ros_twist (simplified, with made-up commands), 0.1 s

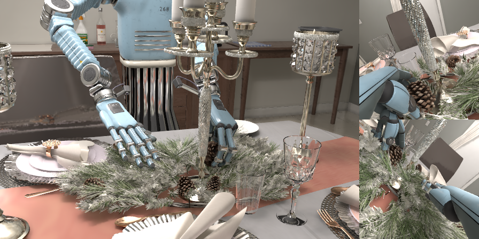R 665 -210 23, -4 -1 -100, 95 32 -4, 54, tips 57 140 61, 29 204 87, 5 219 91, -20 206 88, -44 175 77. L 732 -3 37, -7 -30 -95, -97 -22 14, 53, tips 13 -63 128, 27 -134 131, 6 -132 129, -10 -58 62, -17 -51 71. Camera 1618 -389 455, -90 30 -32, 31 95 3

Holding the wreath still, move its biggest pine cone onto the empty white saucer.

right_twist: {linear: {x: 0.000, y: -0.001, z: 0.000}, angular: {x: 0.00, y: 0.00, z: 0.00}}
right_gripper: {position: 0.053}
right_thumb: {thumb_x: 0.000, thumb_y: 0.000, thumb_z: 0.000}
right_index: {index_x: 0.000, index_y: 0.009, index_z: -0.021}
right_middle: {middle_x: 0.000, middle_y: 0.000, middle_z: 0.000}
right_ring: {ring_x: 0.000, ring_y: 0.000, ring_z: 0.000}
right_little: {little_x: 0.000, little_y: 0.000, little_z: 0.000}
left_twist: {linear: {x: 0.006, y: 0.001, z: 0.019}, angular: {x: 0.00, y: 0.00, z: 0.00}}
left_gripper: {position: 0.038}
left_thumb: {thumb_x: 0.000, thumb_y: 0.000, thumb_z: 0.000}
left_index: {index_x: 0.000, index_y: 0.000, index_z: 0.000}
left_middle: {middle_x: 0.000, middle_y: 0.000, middle_z: 0.000}
left_ring: {ring_x: 0.000, ring_y: 0.000, ring_z: 0.000}
left_little: {little_x: 0.000, little_y: 0.000, little_z: 0.000}
